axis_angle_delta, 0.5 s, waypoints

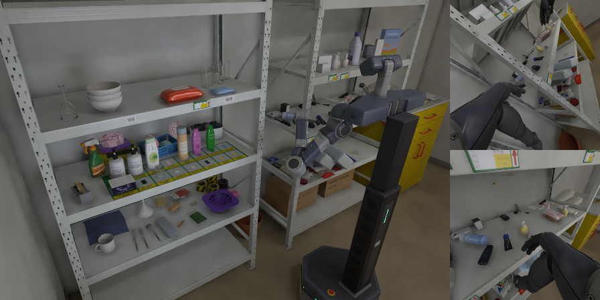R 416 -350 209, 51 36 -78, 58 -81 1, 53, tips 15 13 124, 24 81 125, 6 81 126, -10 40 66, -22 39 59. L 402 146 162, 32 -14 -94, -56 78 -30, 96, tips 15 11 123, 24 -105 124, 6 -106 126, -10 -40 66, -21 -39 59. Base. Camera -806 1476 942, 74 -48 -47, -54 -84 0

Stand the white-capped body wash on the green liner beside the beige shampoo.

right position: 0.0 0.1 0.0; rotation: -0.98 -0.15 -0.10 0.1; thumb: 0.0 0.0 0.0; index: 0.0 0.0 0.0; middle: 0.0 0.0 0.0; ring: 0.0 -0.1 -0.1; little: 0.0 0.1 0.0
left position: 0.0 0.1 0.0; rotation: -1.00 -0.03 -0.02 0.1; gripper: 9.6; thumb: 0.0 0.1 0.0; index: 0.0 0.0 0.0; middle: 0.0 0.0 0.0; ring: 0.0 0.0 0.0; little: 0.0 0.0 0.0
base: -0.1 -3.9 0.0
